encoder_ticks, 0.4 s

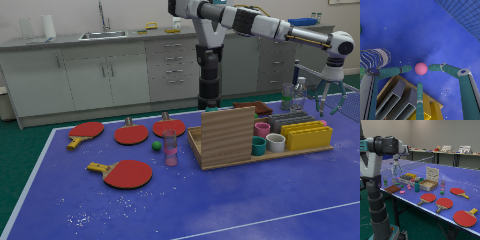R joints 82 -8 -102 33 -86 77 -126, 636 137 79, -1 0 -100, 98 -21 -1, 46, tips 0 -29 199, 26 15 199, -25 14 200. Torso joints 391. Base. Camera 1212 -918 576, -78 45 -44, 52 85 -4
2980,1959,888,2426,1070,2919,611,46,0,-29,199,26,15,199,-25,14,200,391,0,0,2048

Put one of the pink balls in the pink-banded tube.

2960,1949,881,2390,1063,2903,619,46,0,-29,199,26,14,200,-25,14,199,391,0,0,2048
